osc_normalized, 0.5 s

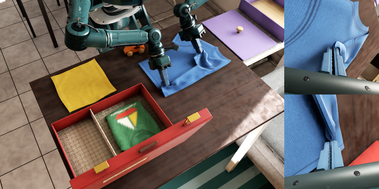R 518 -111 27, 61 -4 -79, 79 -4 61, 3. L 448 138 28, 57 18 -81, 75 31 59, 2. Base. Camera 1060 -591 924, -49 32 -81, 55 83 0

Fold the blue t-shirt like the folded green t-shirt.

[-0.029, -0.004, 0.006, 0.008, 0.163, -0.001, 0.74, -0.014, -0.003, 0.007, -0.042, 0.157, -0.001, 0.73, 0.000, 0.000, 0.000]
